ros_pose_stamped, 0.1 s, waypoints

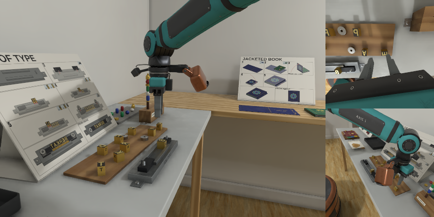R 641 -433 75, 0 0 -100, 28 -96 0, 36. Camera 330 274 262, 38 -90 -22, -92 -39 1
pose: {position: {x: 0.6414, y: -0.4325, z: 0.0752}, orientation: {x: -0.990, y: -0.143, z: 0.000, w: 0.001}}
gripper: {position: 0.0361}

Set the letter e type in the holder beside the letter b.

pose: {position: {x: 0.6493, y: -0.4481, z: 0.0643}, orientation: {x: -0.997, y: -0.078, z: 0.001, w: 0.001}}
